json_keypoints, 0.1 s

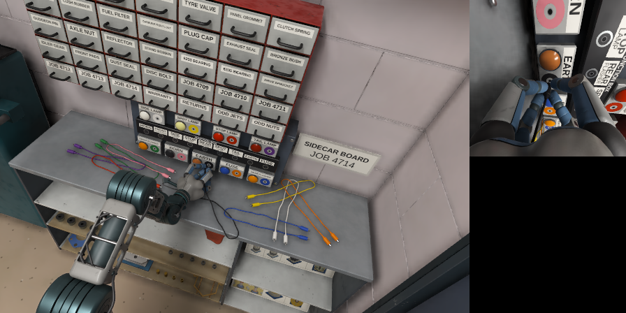R 851 9 752, 98 -14 -12, -2 -71 71, 7, tips 0 -13 155, 20 0 158, 0 13 156, -22 0 159. Base. Camera 87 -231 1644, 70 12 -70, 31 -94 14
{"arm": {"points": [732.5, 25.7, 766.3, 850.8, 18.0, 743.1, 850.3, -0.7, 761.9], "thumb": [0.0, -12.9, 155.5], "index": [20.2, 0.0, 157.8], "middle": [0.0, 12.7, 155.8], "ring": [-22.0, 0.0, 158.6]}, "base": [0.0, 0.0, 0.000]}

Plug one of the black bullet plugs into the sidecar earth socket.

{"arm": {"points": [739.0, 25.5, 766.3, 857.2, 15.6, 745.3, 856.8, 1.5, 759.5], "thumb": [0.0, 13.3, 138.3], "index": [19.9, 0.0, 157.7], "middle": [0.0, -26.7, 122.0], "ring": [-21.6, 0.0, 158.4]}, "base": [-0.2, 0.0, 0.000]}
